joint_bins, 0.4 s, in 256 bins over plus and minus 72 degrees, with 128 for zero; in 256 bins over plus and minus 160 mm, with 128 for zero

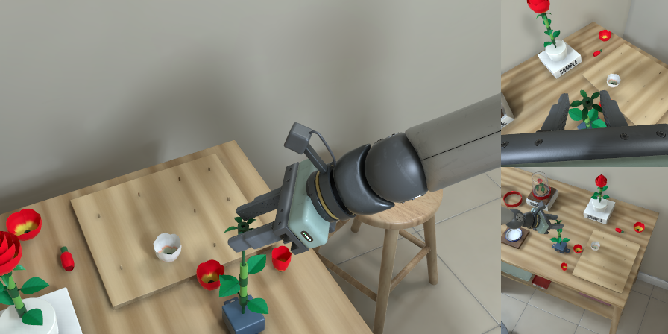R joints 16 19 -24 116 132 9 52, 532 -362 224, 64 -46 -62, -59 -81 -1, 43. Torso joints 485. Base. Camera 764 122 849, -32 -64 -69, -90 44 1

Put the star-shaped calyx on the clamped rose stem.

123 129 124 129 132 129 125 91 128 128 128 128
